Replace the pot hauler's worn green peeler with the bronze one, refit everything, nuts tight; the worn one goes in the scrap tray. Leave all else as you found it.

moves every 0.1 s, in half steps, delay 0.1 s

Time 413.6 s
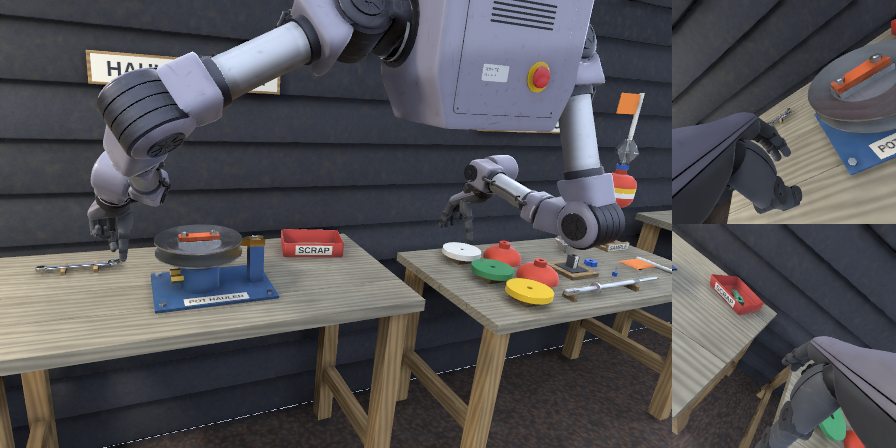C518 R594600566500600500461500592096t515488623i526605624m505606625r484606622l460602603e629560468 L388602487499600500553501415039t515480625i523426626m505424626r489459566l473463559e439516405

L463526424501506502500t500497499i500502499m500502499
L473520444498504501500t501488497i500506498m500507498r500500499l500500499
L483510470498502501500t500499500i500501500m500502500r500500501l500500501
Lt500496499i500502500m500502500r500501500l500500499
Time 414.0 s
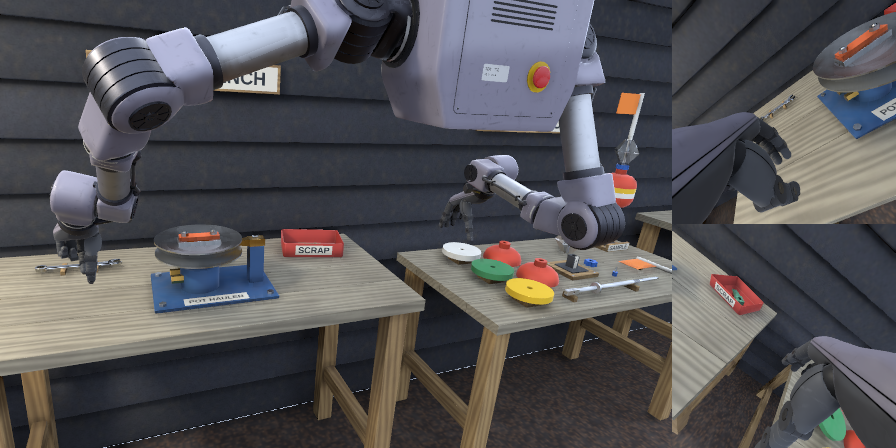C518 R594600566500600500461500592096t515488623i526605624m505606625r484606622l460602603e628560468 L380608472498600501550502413029t515474624i522431624m505429624r489459565l473463559e437509404

Lt499505501i500498501m500499501r500500501l500500501
hold
Lt500504501
hold
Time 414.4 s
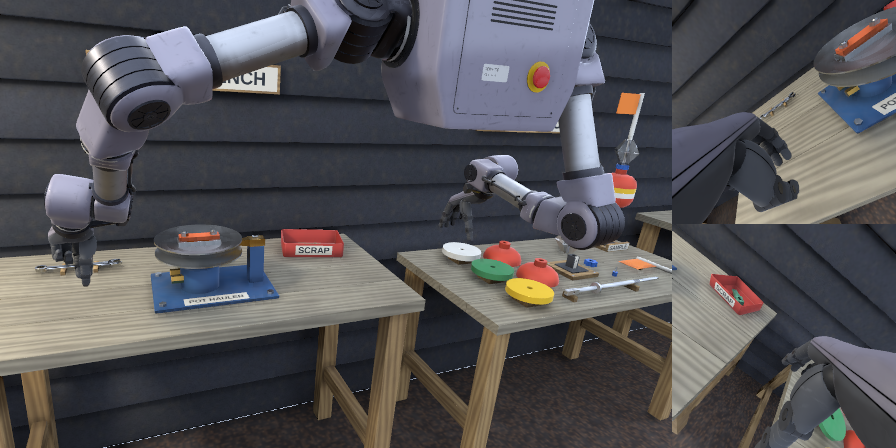C518 R594600566500600500461500592096t515488623i526605624m505606625r484606622l460602603e628561468 L379608470498600500550502413029t515475624i522431625m505430625r489460566l473463560e437509404

L503502501
hold
hold
hold
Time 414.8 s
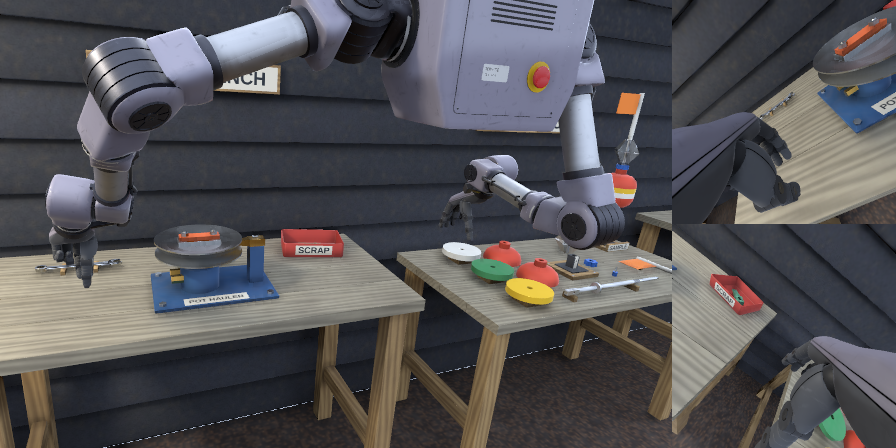C518 R594600566500600500461500592096t515488623i526605624m505606625r484606622l460602603e628561468 L380608470498600500550502413031t515477624i522430625m505430625r489460566l473463560e437509404

B501501500
B506502499
B515506496
B526510493
B537514491
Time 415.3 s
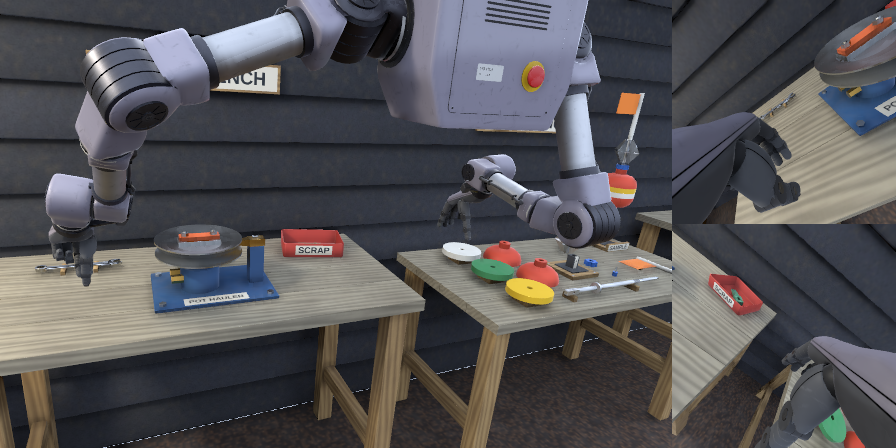C518 R592600568500600500461500592096t515488623i526605624m505606625r484606622l460602603e626560469 L377609474498600500549501413031t515477624i522430625m505430625r489460566l473463560e435509406

B547517489
B554519487
B560521485
B564523484
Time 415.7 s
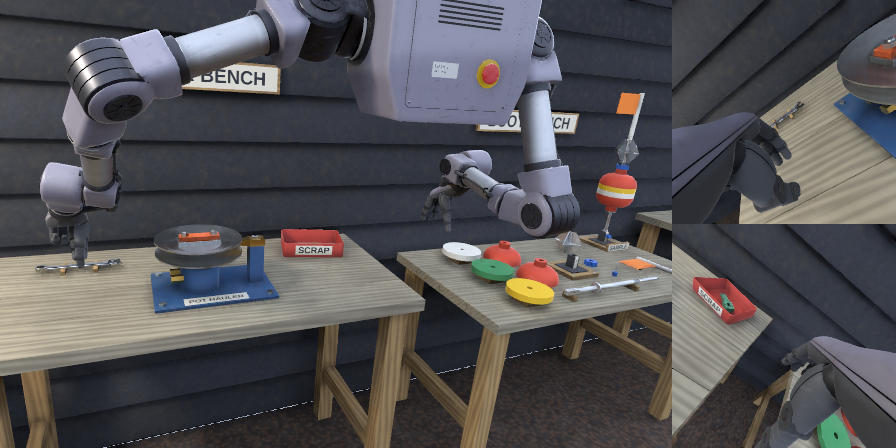C518 R581600583500600500464500593096t515488623i526605624m505606625r484606622l460602603e614560481 L363608496498600500546502411031t515477624i522430625m505430625r489460566l473463560e420509424

B565524484
B564523485
B562522485
B558520486
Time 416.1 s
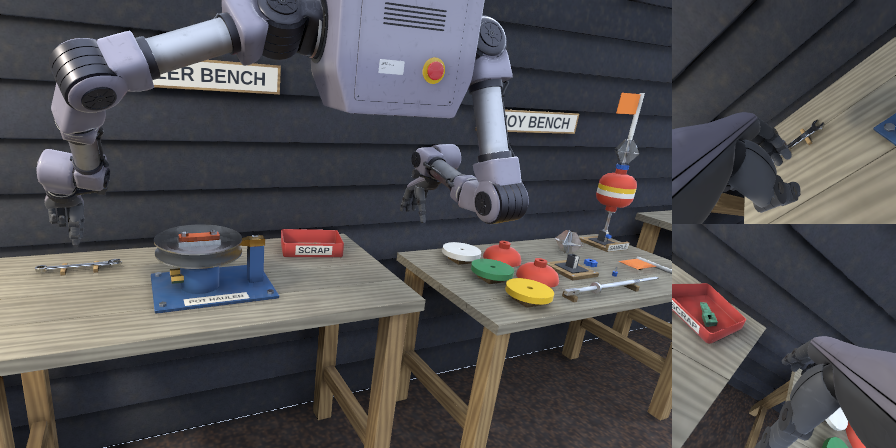C518 R567600603500600500469500595096t515488623i526605624m505606625r484606622l460602603e595561500 L346608526498600501542501409031t515477624i523430625m505430625r489460566l473463560e399509451

B552518487
B543515490
B533512492
B522509495
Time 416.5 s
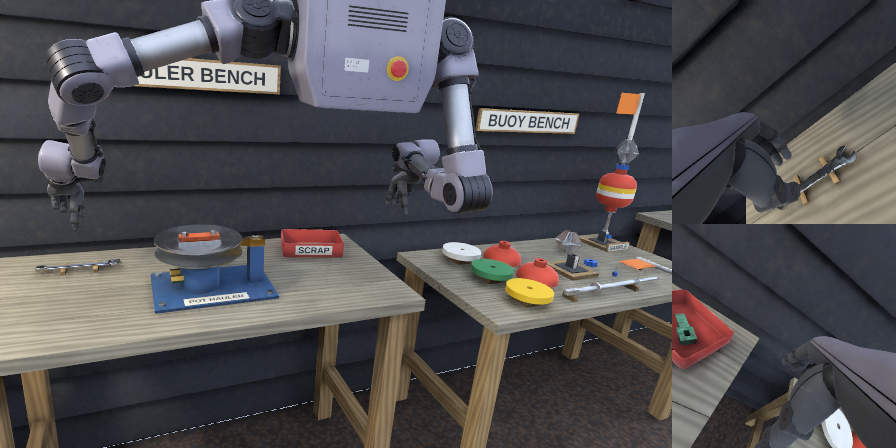C518 R558600619500600500472500596096t515488623i526605624m505606625r484606622l460602603e581561515 L333608550498600501539502408031t515477624i523430625m505430625r489460566l473463560e384509474

B511504497
hold
hold
hold
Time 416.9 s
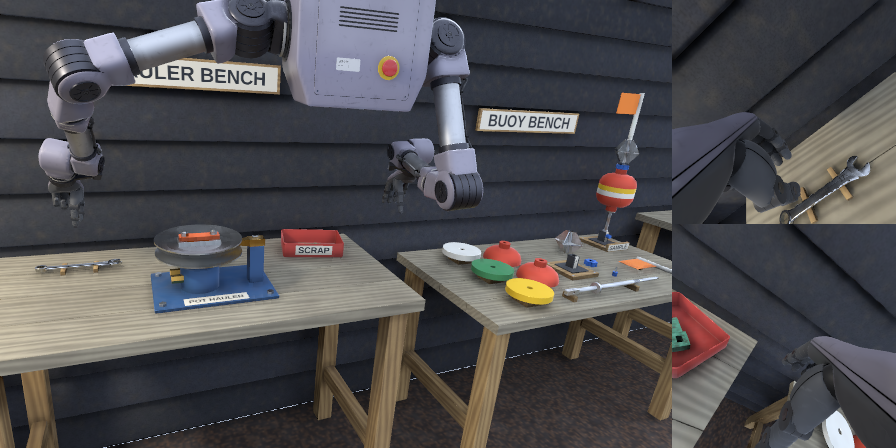C518 R556600622500600500473500596096t515488623i526605624m505606625r484606622l460602603e577561520 L331608554498600501538501408031t515476624i523430625m505430625r489460566l473463560e379509481

hold
hold
hold
L499532498
